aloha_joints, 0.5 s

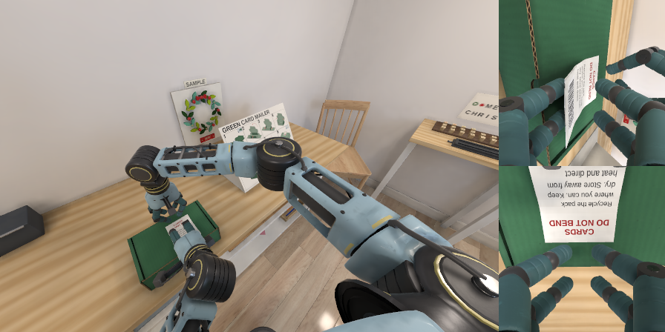R joints 90 4 -94 67 86 -82 -39, 533 37 904, 10 2 -99, -22 98 0, 18, tips 18 -17 131, 19 17 131, -19 17 131, -19 -17 131. L joints 7 -1 -59 120 -47 -99 -126, 426 16 904, 80 19 -56, 54 13 83, 24, tips 19 20 131, 19 -20 131, -19 -21 131, -19 20 131. Torso joints 661. Base. Camera 129 -40 1372, 68 -36 -64, -47 -88 0
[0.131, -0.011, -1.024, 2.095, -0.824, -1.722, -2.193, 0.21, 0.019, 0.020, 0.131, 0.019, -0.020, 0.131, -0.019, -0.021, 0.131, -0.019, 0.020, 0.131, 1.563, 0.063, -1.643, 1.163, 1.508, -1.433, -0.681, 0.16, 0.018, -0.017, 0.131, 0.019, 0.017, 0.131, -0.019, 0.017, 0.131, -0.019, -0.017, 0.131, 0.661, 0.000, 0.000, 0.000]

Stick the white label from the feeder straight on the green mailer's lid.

[0.129, -0.012, -1.029, 2.095, -0.828, -1.724, -2.191, 0.04, 0.019, 0.010, 0.131, 0.019, -0.010, 0.131, -0.019, -0.010, 0.131, -0.019, 0.011, 0.131, 1.531, -0.030, -1.640, 0.958, 1.501, -1.415, -0.792, 0.16, 0.018, -0.017, 0.131, 0.019, 0.017, 0.132, -0.019, 0.017, 0.131, -0.019, -0.017, 0.131, 0.661, 0.000, 0.000, 0.000]
